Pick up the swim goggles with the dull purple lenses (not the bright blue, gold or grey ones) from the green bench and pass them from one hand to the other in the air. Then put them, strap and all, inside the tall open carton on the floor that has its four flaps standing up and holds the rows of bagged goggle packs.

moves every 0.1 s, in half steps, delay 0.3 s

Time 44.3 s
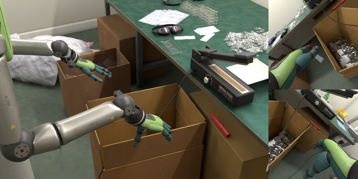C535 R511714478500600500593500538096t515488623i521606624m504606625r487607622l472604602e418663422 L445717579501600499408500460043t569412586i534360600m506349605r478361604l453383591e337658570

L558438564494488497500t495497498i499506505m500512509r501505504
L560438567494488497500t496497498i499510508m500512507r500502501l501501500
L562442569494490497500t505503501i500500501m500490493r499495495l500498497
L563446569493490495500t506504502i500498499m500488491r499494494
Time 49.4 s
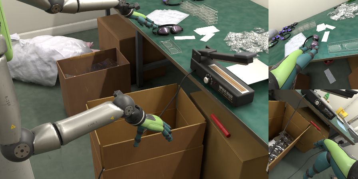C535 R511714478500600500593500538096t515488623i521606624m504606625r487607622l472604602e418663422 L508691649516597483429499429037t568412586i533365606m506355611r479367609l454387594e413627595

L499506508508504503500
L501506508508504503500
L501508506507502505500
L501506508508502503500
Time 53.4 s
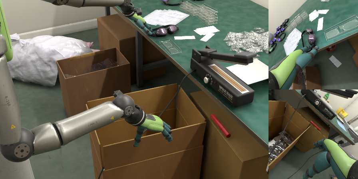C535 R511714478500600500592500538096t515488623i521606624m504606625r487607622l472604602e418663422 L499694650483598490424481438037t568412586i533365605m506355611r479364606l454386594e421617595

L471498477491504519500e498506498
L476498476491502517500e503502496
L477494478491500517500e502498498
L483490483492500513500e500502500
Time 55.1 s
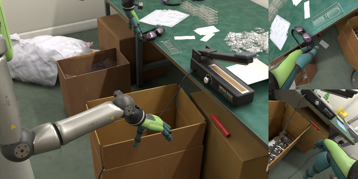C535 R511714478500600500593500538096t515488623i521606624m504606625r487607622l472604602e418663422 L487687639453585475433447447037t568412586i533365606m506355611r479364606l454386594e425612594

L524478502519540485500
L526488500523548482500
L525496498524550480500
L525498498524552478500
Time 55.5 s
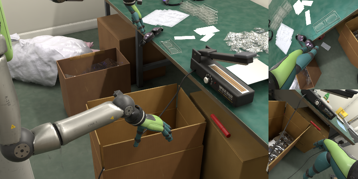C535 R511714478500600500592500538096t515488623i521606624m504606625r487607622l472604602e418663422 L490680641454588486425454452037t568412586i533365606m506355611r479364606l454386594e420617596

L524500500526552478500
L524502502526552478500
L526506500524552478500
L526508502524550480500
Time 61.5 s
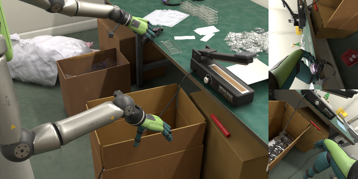C535 R511714478500600500593500538096t515488623i521606624m504606625r487607622l472604602e418663422 L514694651548568554423503564040t515484625i523430625m506428626r490460566l479461560e414627595

Lt502488499i499502499m500505499l501500497
Lt501489498i499506498m500506498r500500497
Lt501488498i499508498m500507498r500500497l501499497
Lt501486497i499509498m500508498
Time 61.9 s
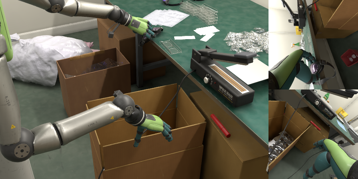C535 R511714478500600500592500538096t515488623i521606624m504606625r487607622l472604602e418663422 L514694651548569555423503564037t515482625i524432626m506429625r490460565l479461559e414627595

Lr500500497
Lt501485497r500500497l500500498
Lm500507498l500500498
Lt500485497i499508498r500499497l500500498
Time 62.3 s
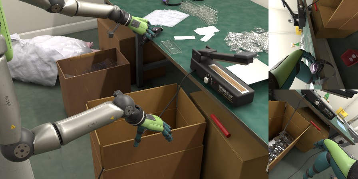C535 R511714478500600500593500538096t515488623i521606624m504606625r487607622l472604602e418663422 L514694651548568555423503564034t515481624i523433625m506430625r490460561l479460555e414627595

Rr500499500 Ll500499498
Ri501500500m501500500r500480501l501492504
Ri502500500m502500500r501448487l503463506 Lr499499499
Rr502437457l507439486
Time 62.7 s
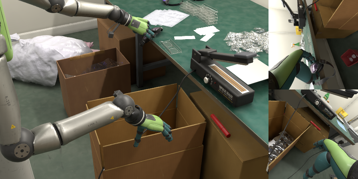C535 R511714478500600500592500538096t515488623i521606624m504606625r487607622l472604602e418663422 L514694651548568555423503564032t515479624i523434625m506431625r491460558l479460553e414627595

Rr502456447l507444457 Lr499499499l500499500
Ri501500500r502484459l505472452
Rr501498486l501496471
Rr500500498l500501493
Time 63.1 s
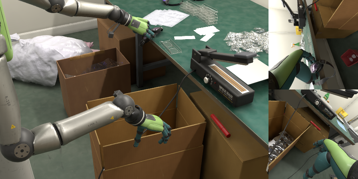C535 R511714478500600500593500538096t515488623i523605624m506606625r488556609l474567608e418663422 L514694651548568555423503564030t515478624i523434625m507431625r490458557l479459551e414627595

Rt500502501i500494501m500497500r500500497l500500497 L500498500
R499494504502498502500t500508501i500489501m500492500l500500498 L498490502
R499486508503496505500t500511501i500487501m500488500 L496480499
R496474512509490508500t500512501i500495500m500488500 L493462495500502500500t501486498i500509498m499508498r500499499
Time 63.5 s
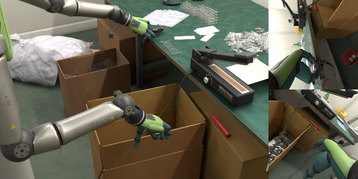C535 R511714478500600500593500538096t515488623i524605624m506606625r490539570l479539562e418663422 L514694651548568555423503564030t515478624i523434625m507432625r490458556l478458551e414627595

R493466517512486512500t500505500i500496500m500495500 L488444488500504498500
R494456523513484516500t500502500i500501500m501500500 L476430474501506496500
R494450525515484519500t500511501i500494500m500495500r500501499l500500499 L464430458499512494500t502484496i499509497m500508497e405524535
R493448527517482519500t500503500i500499500m500498500r500501500l501500500 L454444438501520492500t502481495i498509497m500508497
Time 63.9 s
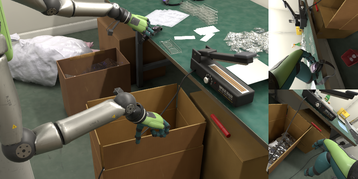C535 R510711480496600503591502541080t515498624i524593626m506595625r490540566l479539560e420662420 L514690650548569554424503564029t515477624i523434625m506432625r490458556l478458551e407631597

R493450527517482517500t500509500i500496500m500495500r500500499l500500499 L448464422502526490500i498510497m500509497
R493452527515482517500t500496499i500501500m500501500r500500501l500500501 L445480416502528490500
R493452529515482519500 L445488416502528490500
R493454531517482519500m500501500 L444492412502530488500
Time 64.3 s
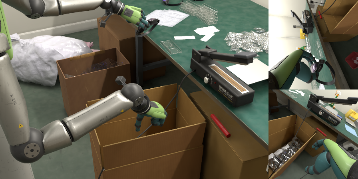C535 R509701486483598513585508553068t515506625i524589626m506590625r490540566l479539559e427660418 L506676641556566550430505571028t515477624i524436625m506433625r490457556l478458551e387637604

R492458533517482519500t500498500 L446496412502530488500
R492462537517482519500r500500499 L448502412502530488500
R491464541515482517500 L452506411502530488500
R489466543515482517500 L454510409502530488500
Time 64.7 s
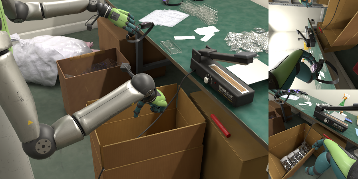C535 R507691492468592521575511565072t515503624i524590626m506591625r490540567l479539560e435658420 L495673621569561538447508584027t515477624i524436625m506434625r490457556l478458551e369641604

R487472544517482519500 L460514412502530490500
R488474549517482519500 L461520406502530490500
R488476551515482519500 L463520407502530490500
R485480554515482517500 L463520407502530490500
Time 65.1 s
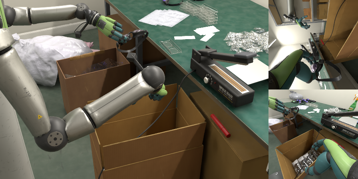C535 R504682501453584527564512576073t515503624i524590626m506591625r490540566l479539560e442656425 L484674600581554523468509594026t515476624i524436625m506434625r490457556l478458551e357645601

R485482556517482517500 L464522409504530488500
R484482558517482519500 L463522405504530488500
R487484557515482519500e532482538 L465520407502530490500
R484486558515482517500e538474525 L465522407501530492500
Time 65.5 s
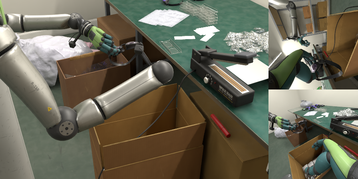C535 R500677513438573529552510585073t515503624i524590626m506591625r490540566l479539560e448654434 L476678579588548504490509599026t515476624i524436625m506434625r490457556l478458551e350649594

R485486554515484517500e537474520 L466520413501526492500
R486488546514486514500e531476521 L472516426501522492500
R492490537510490512500 L476514439501520494500
R494494525507494507500 L484508461501514496500
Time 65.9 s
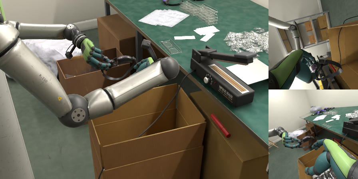C535 R496673525425560528538505592073t515503624i524590626m506591625r490540566l479539560e455650443 L468682558590541485513507599026t515476624i524436625m506434625r490457556l478458551e347652588

R495498515506496503500 L491506478500508498500
L498502489500504498500
hold
L500500500
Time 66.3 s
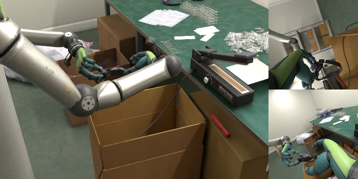C535 R494670534418551526530501595073t515503624i524590626m506591625r490540566l479539560e460646448 L462685545589537473527505596026t515476624i524436625m506434625r490457556l478458551e346654585

R500500500
hold
hold
hold
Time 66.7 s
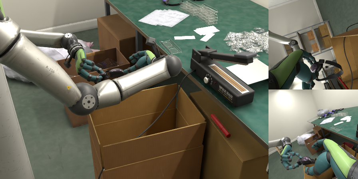C535 R493670534417550525529500596073t515503624i524590626m506591625r490540566l479539560e460646449 L462685543589536472529504596026t515476624i524436625m506434625r490457556l478458551e346654584

hold
hold
hold
hold
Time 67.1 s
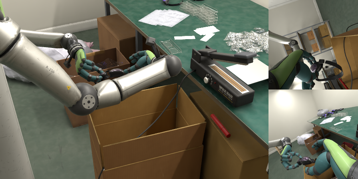C535 R493670534417550526529500596073t515503624i524590626m506591625r490540566l479539560e460646449 L462685543589536472529504596026t515476624i524436625m506434625r490457556l478458551e346654584

hold
hold
hold
hold
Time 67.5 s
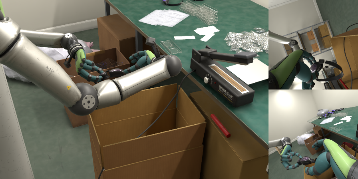C535 R493670534417550526529500596073t515503624i524590626m506591625r490540566l479539560e460646449 L462685543589536472529504596026t515476624i524436625m506434625r490457556l478458551e346654584

hold
hold
hold
hold
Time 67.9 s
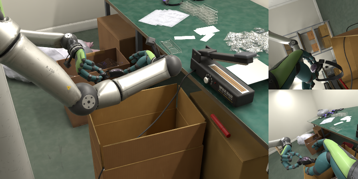C535 R493670534417550526529500596073t515503624i524590626m506591625r490540566l479539560e460646449 L462685543589536472529504596026t515476624i524436625m506434625r490457556l478458551e346654584

hold
hold
R496504501496502497500t500503500i500499500m500498500
R489508504493502493500m500499500l500500499
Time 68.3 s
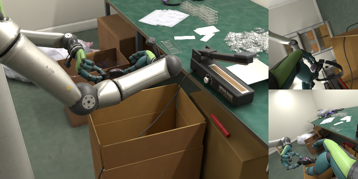C535 R493670534417550526529500596073t515503624i524590626m506591625r490540566l479539560e460646449 L462685543589536472529504596026t515476624i524436625m506434625r490457556l478458551e346654584

R478516511490504486500t500510500i500496500m500495499r500500499l500500498
R467526513487504480500t500502500i500501500m500499500r500500501l501500500e484514473
R463530514489504482500t500509500i500496500m500495500r500500499l501500499e487512467
R461532514492504487500t500496500i500499500m500500501r500500501l500500501e486512475
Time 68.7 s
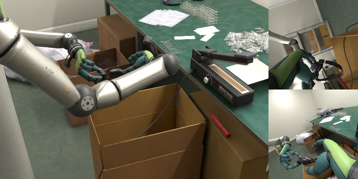C535 R492671535420554525530502595069t515505624i523589626m506590625r490540566l478539560e459647449 L462685543589536472529504596026t515476624i524436625m506434625r490457556l478458551e346654584

R467528513495502493500i500499500
R474522508m500502500
R483516505500500498500t500498500
R489510502
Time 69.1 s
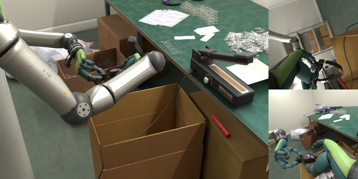C535 R484678538428565522533505594061t515510624i523587626m506586626r490540566l479539559e456649443 L462685543589536472529504596026t515476624i524436625m506434625r490457556l478458551e346654584

hold
R496502501
Rt500503500i500498500m500497500
Rt500505500i500496500m500495500
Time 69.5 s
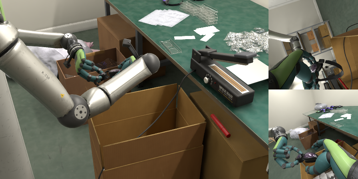C535 R482681539429566522534505594066t515506624i524587626m506588625r490540566l478539560e453651442 L462686543589536472529504596026t515476624i524436625m506434625r490457556l478458551e346654584

Rm500495500
Rt500505500i500496500m500495500
Rt500504500i500496500m500495500
Rt500504500i500495500m500495500
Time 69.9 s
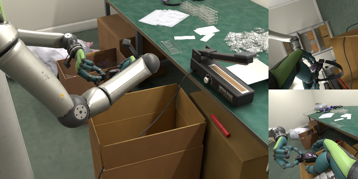C535 R482681539429566522534505594060t515509624i524585626m506584625r490540566l478539560e453651442 L462686543589536472529504596026t515476624i524436625m506434625r490457556l478458551e346654584

Rt500504500i500495500m500495500
Rt500504500i500495500m500495500
Rt500504500i500495500m500495500
Rt500504500i500494500m500495500
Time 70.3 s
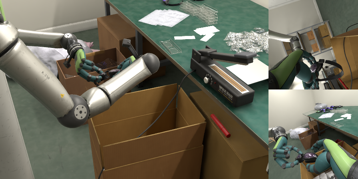C535 R482681539429566522534505594050t515514624i523580626m506579625r490540566l478539560e453651442 L462686543589536472529504596026t516476624i524436625m506434625r490457556l478458551e346654584

Rt500504500i500494500m500495500
Rt500504500i500494500m500495500
Rt500504500i500494500m500495500
Rt500505500i500494500m500495500
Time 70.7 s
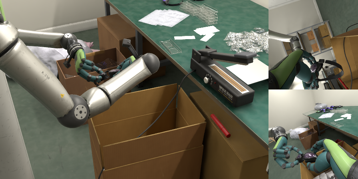C535 R482681539429566522534505594039t515518624i523573626m506572625r490540566l478539560e453651443 L462686543589536472529504596026t516476624i524436625m506434625r490457556l478458551e346654584

Rt499500500i500494500m500495500
Ri500494500m500495500
Ri500499500m500495500
Rm500495500 Lt501484496m499509496
